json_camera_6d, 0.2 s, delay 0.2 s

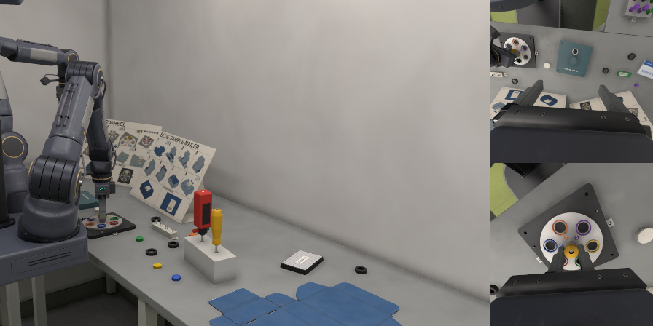R -498 178 1736, -4 97 23, -30 -23 93, 26. L -666 -168 1883, -4 97 23, -67 -20 72, 110. Base. Camera 651, 4 -97 -24
{"right": {"position": [-0.498, 0.178, 1.736], "rotation": [-0.954, 0.029, -0.300, -0.298, -0.233, 0.926], "gripper": 0.026}, "left": {"position": [-0.666, -0.168, 1.883], "rotation": [-0.744, 0.128, -0.656, -0.667, -0.200, 0.718], "gripper": 0.110}, "base": [0.000, 0.000, 0.000]}

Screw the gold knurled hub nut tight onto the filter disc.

{"right": {"position": [-0.499, 0.178, 1.736], "rotation": [-0.963, 0.020, -0.270, -0.267, -0.233, 0.935], "gripper": 0.036}, "left": {"position": [-0.666, -0.168, 1.883], "rotation": [-0.744, 0.129, -0.655, -0.667, -0.201, 0.718], "gripper": 0.110}, "base": [0.000, 0.000, 0.001]}
